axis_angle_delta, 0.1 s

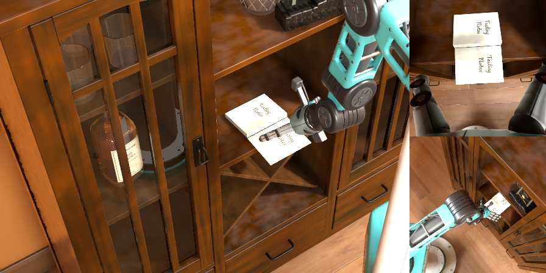R 459 380 93, 49 48 -73, 71 -70 2, 106, tips 0 -77 114, 19 86 109, 0 85 110, -19 87 107. Camera -623 275 1224, 65 19 -73, 22 -97 -5

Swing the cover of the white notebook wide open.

position: -2.0 -2.1 0.7; rotation: -0.22 -0.88 0.42 0.1; thumb: 0.0 0.1 0.0; index: 0.0 0.2 -0.1; middle: 0.0 0.1 0.0; ring: 0.0 0.1 -0.1
